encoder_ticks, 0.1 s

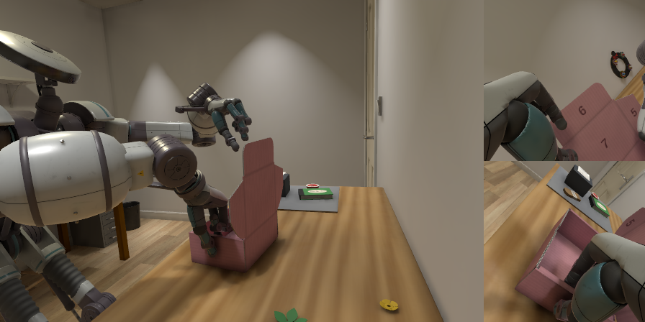R joints 113 50 -82 101 100 -56 -37, 749 -127 51, 12 -1 -99, 17 99 1, 0, tips 22 44 153, 25 69 153, 9 56 79. L joints 110 52 -64 121 51 -50 42, 759 56 279, 44 -30 -85, -69 49 -53, 19, tips 21 -31 153, 22 -86 154, 8 -54 93. Torso joints 364. Base. Camera 1033 -727 351, -32 93 -16, 95 32 -6
3328,2622,1111,3197,3185,1407,1625,0,22,44,153,25,69,153,9,56,79,3301,2642,1323,3425,2632,1475,2521,19,21,-31,153,22,-86,154,8,-54,93,364,0,0,2048

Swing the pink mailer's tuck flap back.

3325,2622,1110,3195,3185,1409,1623,0,23,57,149,26,58,149,9,56,78,3323,2586,1325,3445,2510,1332,2655,18,21,-32,152,22,-85,154,8,-54,93,367,0,0,2048
